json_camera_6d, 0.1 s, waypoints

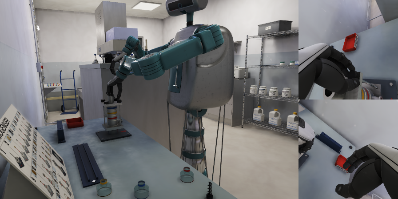R -196 -171 1276, 3 98 17, -96 8 -27, 38, tips 14 20 124, 24 73 125, 7 73 125. L -196 -9 1140, 3 98 17, 90 5 -43, 16, tips 19 -32 124, 24 -65 125, 6 -62 125. Base. Camera 393, -3 -98 -18
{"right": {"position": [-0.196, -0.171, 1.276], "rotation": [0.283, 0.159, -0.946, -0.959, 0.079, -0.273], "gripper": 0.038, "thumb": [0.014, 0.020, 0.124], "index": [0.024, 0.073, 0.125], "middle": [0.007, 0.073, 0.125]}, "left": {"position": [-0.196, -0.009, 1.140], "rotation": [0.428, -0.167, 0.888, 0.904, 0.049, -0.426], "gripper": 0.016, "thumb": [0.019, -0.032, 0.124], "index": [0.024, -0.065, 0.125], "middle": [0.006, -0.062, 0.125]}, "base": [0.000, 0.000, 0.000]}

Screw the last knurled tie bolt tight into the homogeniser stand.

{"right": {"position": [-0.195, -0.171, 1.276], "rotation": [0.283, 0.159, -0.946, -0.959, 0.078, -0.273], "gripper": 0.038, "thumb": [0.014, 0.021, 0.124], "index": [0.024, 0.073, 0.125], "middle": [0.007, 0.073, 0.125]}, "left": {"position": [-0.195, -0.010, 1.141], "rotation": [0.723, -0.138, 0.677, 0.690, 0.107, -0.716], "gripper": 0.000, "thumb": [0.017, -0.056, 0.114], "index": [0.021, -0.048, 0.119], "middle": [0.005, -0.050, 0.120]}, "base": [0.000, 0.000, 0.000]}
